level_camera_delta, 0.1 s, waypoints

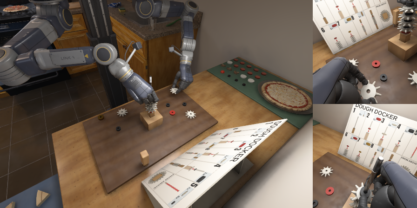R -14 405 418, 31 91 27, 66 0 -75, 8, tips 18 30 107, 18 61 109, 6 45 63, -10 42 56, -22 42 51. L 116 498 589, -38 91 -14, -33 0 94, 18, tips 15 -22 125, 15 -65 126, 6 -44 67, -9 -40 60, -21 -40 54. Base. Camera 584, 1 72 69, 100 -2 0

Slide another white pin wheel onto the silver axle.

R500500500500501501492t499502499i501496498m500500500r500501500l500500500 L499497498500500500485t501492499i501508498m500500500r500500500l500500499 B500500500
